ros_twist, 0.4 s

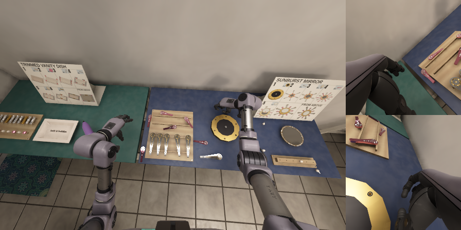R 588 -340 41, 0 0 -100, 58 82 0, 11, tips 16 28 108, 23 65 109, 5 43 74, -11 40 66, -27 38 60. L 410 261 171, 13 -4 -99, -96 26 -14, 96, tips 15 12 123, 26 -105 124, 5 -106 125, -16 -106 122, -40 -102 103. Base. Head 0 66. Camera 220 0 786, 41 0 -91, 0 -100 0

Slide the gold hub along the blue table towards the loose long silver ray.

right_twist: {linear: {x: 0.000, y: 0.000, z: 0.000}, angular: {x: 0.00, y: 0.00, z: 0.00}}
right_gripper: {position: 0.011}
right_thumb: {thumb_x: 0.000, thumb_y: 0.000, thumb_z: 0.000}
right_index: {index_x: 0.000, index_y: 0.000, index_z: 0.000}
right_middle: {middle_x: 0.000, middle_y: 0.000, middle_z: 0.000}
right_ring: {ring_x: 0.000, ring_y: 0.000, ring_z: 0.000}
right_little: {little_x: 0.000, little_y: 0.000, little_z: 0.000}
left_twist: {linear: {x: 0.000, y: 0.000, z: 0.000}, angular: {x: 0.00, y: 0.00, z: 0.00}}
left_gripper: {position: 0.096}
left_thumb: {thumb_x: 0.000, thumb_y: 0.000, thumb_z: 0.000}
left_index: {index_x: 0.000, index_y: 0.000, index_z: 0.000}
left_middle: {middle_x: 0.000, middle_y: 0.000, middle_z: 0.000}
left_ring: {ring_x: 0.000, ring_y: 0.000, ring_z: 0.000}
left_little: {little_x: 0.000, little_y: 0.000, little_z: 0.000}
cmd_vel: {linear: {x: -0.102, y: -0.253}, angular: {z: 0.288}}
head: {pan: 0.00, tilt: 0.00}
